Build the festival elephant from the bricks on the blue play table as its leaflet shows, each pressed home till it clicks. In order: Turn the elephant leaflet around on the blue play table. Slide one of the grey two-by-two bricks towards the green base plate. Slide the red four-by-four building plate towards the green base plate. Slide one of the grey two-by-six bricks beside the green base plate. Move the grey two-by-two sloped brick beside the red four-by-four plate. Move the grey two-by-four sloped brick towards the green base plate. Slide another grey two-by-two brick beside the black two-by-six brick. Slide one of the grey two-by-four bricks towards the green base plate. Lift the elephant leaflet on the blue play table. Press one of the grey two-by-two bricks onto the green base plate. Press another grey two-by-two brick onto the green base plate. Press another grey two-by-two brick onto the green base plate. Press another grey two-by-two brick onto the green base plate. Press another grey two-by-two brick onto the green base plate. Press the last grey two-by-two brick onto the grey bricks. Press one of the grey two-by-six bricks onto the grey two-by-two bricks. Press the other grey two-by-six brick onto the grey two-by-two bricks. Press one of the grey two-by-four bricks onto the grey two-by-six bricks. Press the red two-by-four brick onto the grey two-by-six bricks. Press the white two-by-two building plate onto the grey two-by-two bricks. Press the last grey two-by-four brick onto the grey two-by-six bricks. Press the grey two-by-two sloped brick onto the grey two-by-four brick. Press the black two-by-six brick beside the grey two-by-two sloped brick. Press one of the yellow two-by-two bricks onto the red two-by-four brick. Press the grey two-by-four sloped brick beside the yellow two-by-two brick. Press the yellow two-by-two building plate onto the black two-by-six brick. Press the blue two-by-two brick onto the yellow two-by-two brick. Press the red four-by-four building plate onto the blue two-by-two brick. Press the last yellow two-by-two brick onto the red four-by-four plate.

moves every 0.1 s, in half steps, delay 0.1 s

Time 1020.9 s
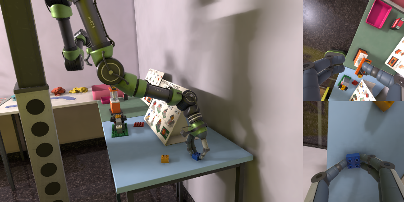C515 R542617457499600502446497584029t500477646i512523647m488523647e458522455 L386532661500600499582500557035t500526629i512474631m488474631e379519577

Rt500525488i500480492m500480492
Rt500524489m500481493
Ri500480493m500480493
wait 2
R500490500
R500478500
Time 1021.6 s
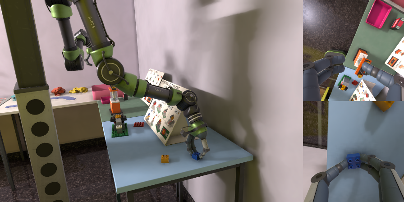C515 R542617457499600502446497584025t500480644i512522646m488522646e458522455 L386532661500600499582500557035t500526629i512474631m488474631e379519577

R500460498
R496448501500498500500
R482440512498490500500
R464440531500478500500
R439438557500468500500
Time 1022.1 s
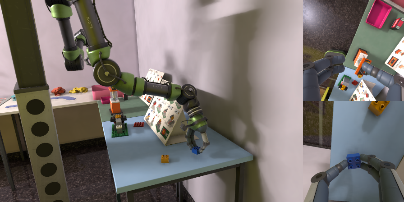C515 R542609458499600502444498583025t500480644i512522646m488522646e453523454 L386532661500600499582500557035t500526629i512474631m488474631e379519577

R418436579500462500500
R402438597500460502500
R393446603500460502500
R390456608500464502500
R388464608500466502500
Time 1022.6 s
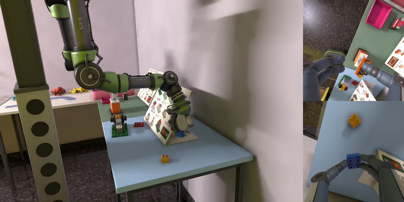C515 R525596475498600501424498566025t500480644i512522646m488522646e436524449 L386532661500600499582500557035t500526629i512474631m488474631e379519577

R388470608502468501500
R388474608503468503500t500522491i500479492m500479492
R388478608503470503500
R386482609503470503500
R386484611503470503500
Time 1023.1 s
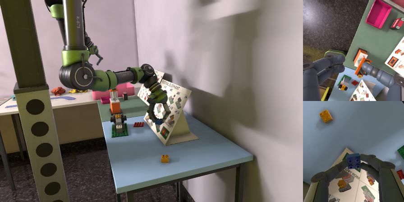C515 R501589498498600500411498545025t500480644i512522646m488522646e430523441 L386532661500600499582500557035t500526629i512474631m488474631e379519577

R386488611503470503500
R387490613501470504500
R385494613500470502500
R383496616502468501500
R381498616503466503500
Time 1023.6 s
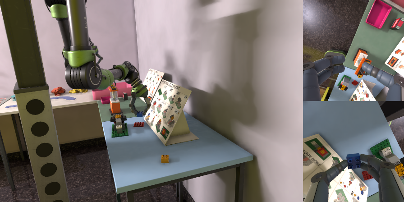C515 R477586522497600499403497524025t500480644i512522646m488522646e436524444 L386532661500600499582500557035t500526629i512474631m488474631e379519577

R381502614503464503500 L499498496
R383506614501464504500
R395512603501464504500
R410512589503466503500
R432514567503470503500
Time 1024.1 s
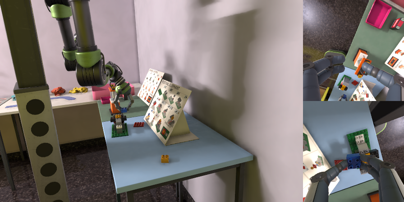C515 R450587548496600498400496496025t500480644i512522646m488522646e438523464 L386532661500600499582500557035t500526629i512474631m488474631e379519577

R449512547503476503500
R471508525
hold
hold
hold
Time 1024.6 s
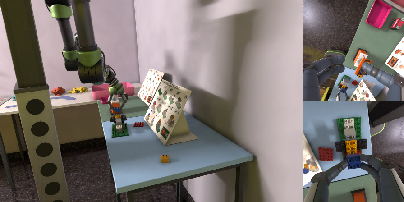C515 R441589557494600499402494482025t500480644i512522646m488522646e436522469 L386532661500600499582500557035t500526629i512474631m488474631e379519577

hold
hold
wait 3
R500510500
R502520501500502498500
R502528501
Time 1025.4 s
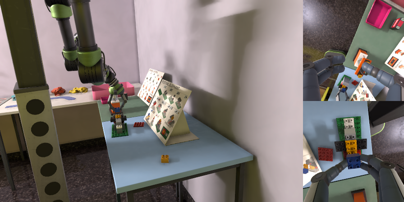C515 R442591557494600499402494483025t500480644i512522646m488522646e436522469 L386532661500600499582500557035t500526629i512474631m488474631e379519577

R502528500501502498500
R500520498
R499512496
hold
R501502494
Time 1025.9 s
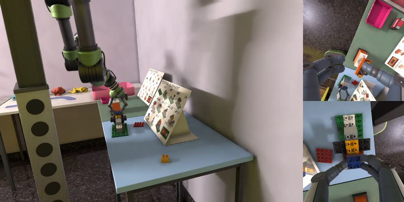C515 R442595557495600499401495484025t500480644i512522646m488522646e436522470 L386532661500600499582500557035t500526629i512474631m488474631e379519577

R501502496
R499504496
hold
hold
hold
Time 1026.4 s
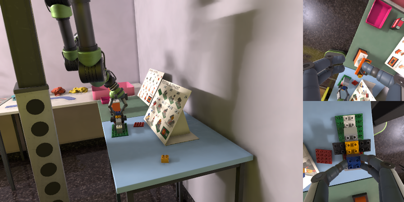C515 R442596557495600499401495484025t500480644i512522646m488522646e436522470 L386532661500600499582500557035t500526629i512474631m488474631e379519577

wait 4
R499506496t500521492
R501514496500502502500
R501520494
R501522494499502504500
R501520494499500502500
hold
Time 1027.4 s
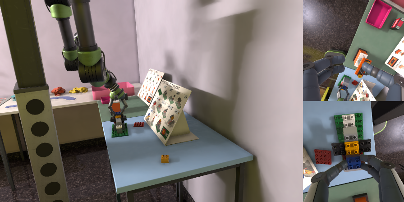C515 R442597557494600500401494484025t500479644i512521646m488522646e436522470 L386532661500600499582500557035t500526629i512474631m488474631e379519577

hold
Rt500524490i500481494m500481494
hold
R501512494t500518493i500485496m500485496
R501504494t500506498i500495499m500495499
R499496496500500498500t500499500i500500499m500500499
R499494496t500498500i500501499m500501499
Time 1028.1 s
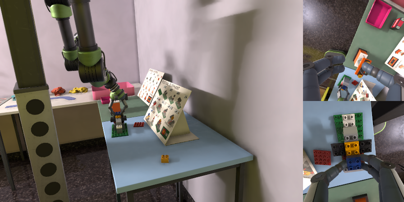C515 R442598557494600499401494484027t500479644i512522646m488523646e436522470 L386533661500600499582500557035t500526629i512474631m488474631e379519577

Rt500497501i500502500m500502500
Rt500496500i500503500m500503500
Rt500494500i500505500m500505500
Rt500495500i500504500m500504500
Rt500497501
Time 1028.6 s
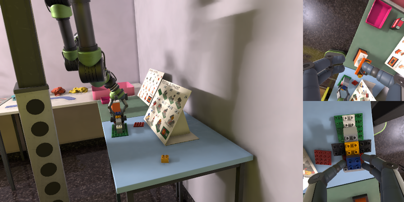C515 R442597557494600499401494484037t500472645i512527646m488527646e436522470 L386532661500600499582500557035t500526629i512474631m488474631e379519577

Rm500501501
Ri500501501
hold
R500498498t500495500i500504500m500504500
R500490498t500491500i500508500m500508500
R500478498t500492500
R499460496
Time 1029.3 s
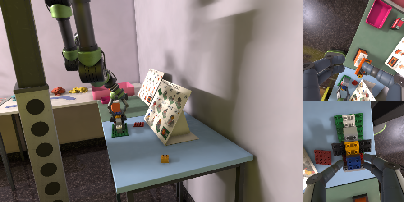C515 R442596557494600499401494484052t500465646i512534647m488534647e436522470 L386532661500600499582500557035t500526629i512474631m488474631e379519577

R501446496
R511432502500504498500
R528428506499510496500
R564440518501516494500
R597464529501518494500
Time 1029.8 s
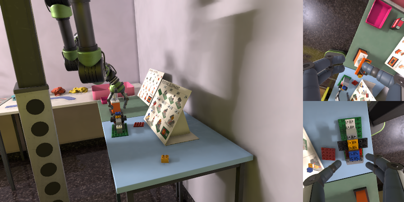C515 R445584558496600499401496487058t500462646i512537647m488537647e437522470 L386532661500600499582500557035t500526629i512474631m488474631e379519577

R615506537501518494500
R615548535499516494500
R595586529499514494500
R572606520501512494500
R544606510501510496500
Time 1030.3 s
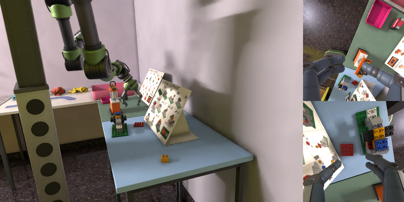C515 R466588565499600499400499499058t500462646i512537647m488537647e441519479 L386532661500600499582500557035t500526629i512474631m488474631e379519577

R524592505
R508570500501504498500
R501550498
R499528496501502498500
hold
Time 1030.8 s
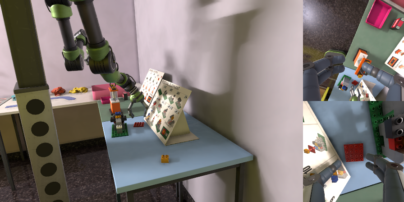C515 R472607566501600499400501504058t500462646i512537647m488537647e443516489 L386532661500600499582500557035t500526629i512474631m488474631e379519577

hold
hold
R500498498
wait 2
R499520496t500505500i500495500m500495500
R497540495502502501500
R496550493t500505500i500495500m500495500
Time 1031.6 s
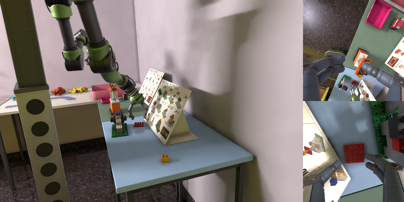C515 R472609566502600499400502504056t500463646i512536647m488536647e443515491 L386532661500600499582500557035t500526629i512474631m488474631e379519577

R499540494t500505500i500495500m500495500
R499524496500500500500t500505500i500495500m500495500
Rt500505500i500495500m500495500
Rt500505500i500495500m500494500
Rt500506500i500495500
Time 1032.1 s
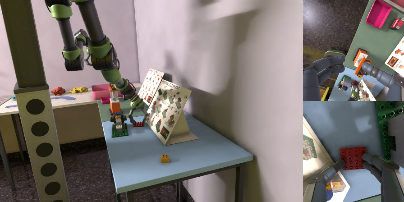C515 R472617566501600500400501505041t500471646i512529647m488529647e444512496 L386532661500600499582500557035t500526629i512474631m488474631e379519577

Rt500505500i500495500m500494500
Rt500501500i500495500m500499500
Ri500494500
Rt500507498i500496499m500495498
Rt500512497i500492498m500491498
Rt500516495i500489497m500488497
hold
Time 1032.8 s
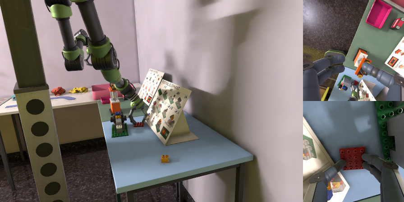C515 R472617566501600500400501505038t500473646i512528647m488528647e444512496 L386532661500600499582500557035t500526629i512474631m488474631e379519577

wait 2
R501492496
R501482496
R499462496
R497446497
R493434496500498500500
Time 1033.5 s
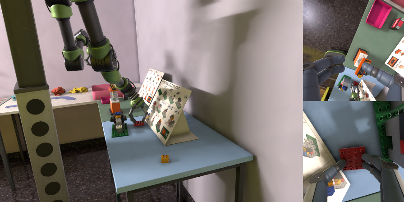C515 R472612566501600500400501505038t500473646i512528647m488528647e444515491 L386532661500600499582500557035t500526629i512474631m488474631e379519577

R486428493500496500500
R468412487500490500500
R448398481500488500500
R420394474500484502500
R396402467499482502500
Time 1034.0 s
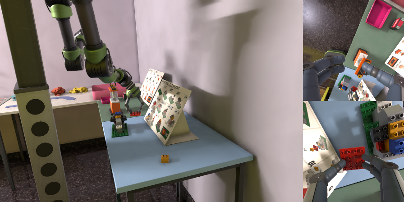C515 R466595564501600500400501500038t500473646i512528647m488528647e441519481 L386532661500600499582500557035t500526629i512474631m488474631e379519577

R387426463499480502500
R393452465499480502500
R413480471499482502500
R435498478499486502500
R462504486500492502500
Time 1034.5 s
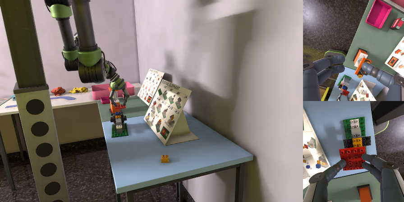C515 R445583558500600500401500486038t500473646i512528647m488528647e436522470 L386532661500600499582500557035t500526629i512474631m488474631e379519577

R482504492500496502500
hold
R500500498
hold
hold
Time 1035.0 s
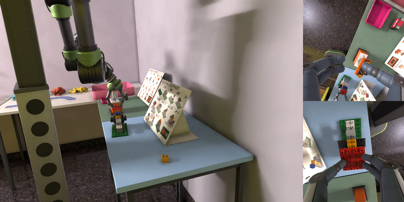C515 R441583557499600500401499483038t500473646i512528647m488528647e436522468 L386532661500600499582500557035t500526629i512474631m488474631e379519577

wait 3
R499512496500502500500
R499526496500504498500
R499534496
R500530498
R500522498
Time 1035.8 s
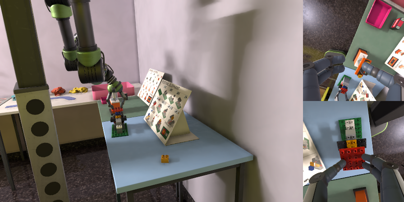C515 R441588557500600499401500485038t500473646i512528647m488528647e436522469 L386532661500600499582500557035t500526629i512474631m488474631e379519577

R500514498
hold
R500502498
hold
hold
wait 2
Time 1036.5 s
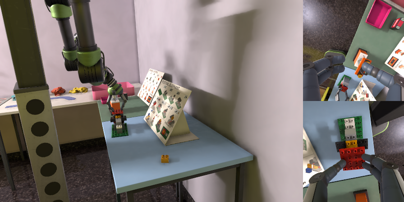C515 R441590557500600499401500485038t500473646i512528647m488528647e436522469 L386532661500600499582500557035t500526629i512474631m488474631e379519577

hold
R499508496
R499514496
R499520494
R501522494
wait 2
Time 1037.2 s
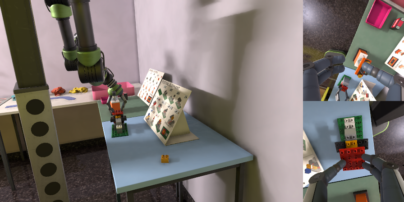C515 R441591557500600500401500485038t500473646i512528646m488528647e436522470 L386532661500600499582500557035t500526629i512474631m488474631e379519577

R501520494
hold
hold
R501508496t500514496i500491499m500489498
R501498498t500505498i500497500m500496499
Rt500495500i500504501m500504500
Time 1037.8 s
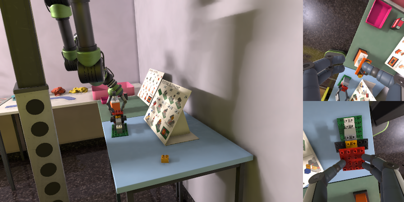C515 R441591557499600500401499485038t500473646i512528646m488528647e436522470 L386532661500600499582500557035t500526629i512474631m488474631e379519577

R500496498t500491500i500507500m500507500
Rt500490500i500508500m500508500
Rt500494500m500505500
Rt500498500i500502500m500502500
hold
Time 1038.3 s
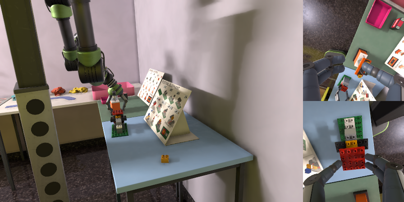C515 R441591557500600499401500485054t500464645i512535646m488535647e436522470 L386532661500600499582500557035t500526629i512474631m488474631e379519577

hold
R500490498m500499500
R500478498t500504500i500497500m500497500
R500460498t500501500i500500501m500499500
R503450493500502500500t500504500i500497500m500497500
R513454476500520500500t500499500i500499500m500501500
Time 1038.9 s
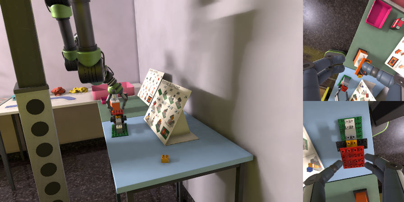C515 R441588557500600499401500485051t500466645i512534647m488534647e436522469 L386532661500600499582500557035t500526629i512474631m488474631e379519577

R528468452500540500500i500500499m500501500
R549486419502562500500i500501500m500501500
R567496392502572500500
R581508372500574500500
R585514365500570500500
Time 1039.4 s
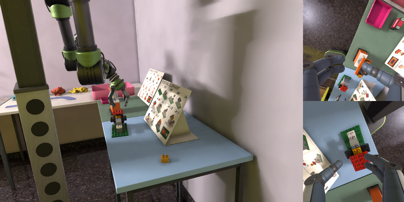C515 R449582546500600501401500515052t500465645i512534646m488534647e437523461 L386533661500600499582500557035t500526629i512474631m488474631e379519577

R585520363500564500500
R585524363500560498500
R583528363500556498500
R584532365500554498500
R582534366500554500500
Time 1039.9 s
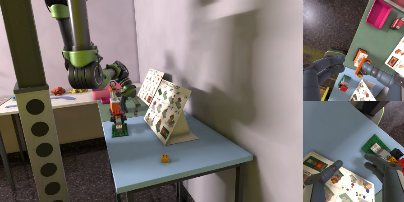C515 R469586514500600501422499563052t500465645i512534647m488534647e435523439 L386532661500600499582500557035t500526629i512474631m488474631e379519577

R582536368500552500500
R581536370500552500500
R579538375500550498500
R578540379500552498500
R577542379498552499500
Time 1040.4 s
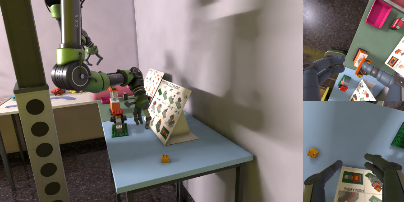C515 R487594487499600502452498588052t500465645i512534647m488534647e425522435 L386532661500600499582500557035t500526629i512474631m488474631e379519577

R575546382498556500500
R574546384500556500500
R568546394500556500500
R559542408500552498500
R546534432498544499500
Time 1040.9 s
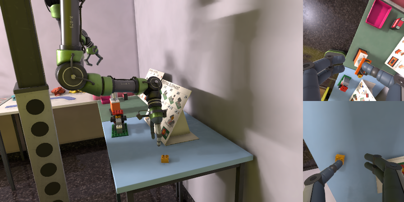C515 R501603464499600503488497599052t500465645i512534647m488534647e424523444 L386532661500600499582500557035t500526629i512474631m488474631e379519577

R532526451498534499500
R518516471498520500500
hold
hold
R500500498500500498500
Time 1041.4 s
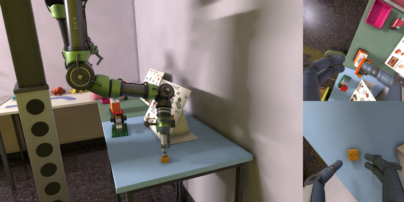C515 R507608454500600502512498599052t500465645i512534647m488534647e431524449 L386532661500600499582500557035t500526629i512474631m488474631e379519577

hold
hold
hold
R498522500t500505500i500495500m500495500
R497542503
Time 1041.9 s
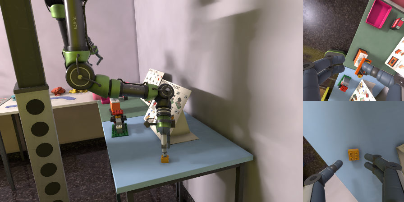C515 R507608454500600502511498599052t500465645i512534647m488534647e431524448 L386532661500600499582500557035t500526629i512474631m488474631e379519577

R497550503t500505500i500495500m500495500
R500542500t500505500i500495500m500495500
R500524498t500505500i500495500m500495500
Rt500505500i500495500m500495500
Rt500505500i500495500m500495500
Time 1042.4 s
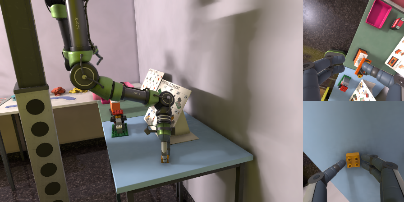C515 R507617455500600502511498599036t500473645i512526647m488526647e434524449 L386532661500600499582500557035t500526629i512474631m488474631e379519577

Rt500505500i500495500m500495500
R500500498t500505500i500495500m500495500
Rt500501500i500499500m500499500
Rt500509497i500493498m500492498
Rt500519492i500486495m500485495
Rt500525488i500480492m500480492
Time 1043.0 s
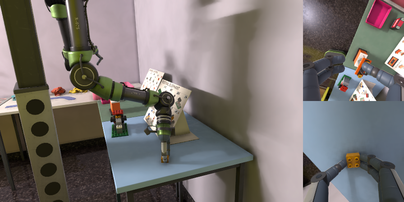C515 R507617455500600502511498599027t500478645i512522647m488522647e434524449 L386532661500600499582500557035t500526629i512474631m488474631e379519577

Rt500524489m500480492
Rt500523490i500479493m500479492
hold
hold
R500490498
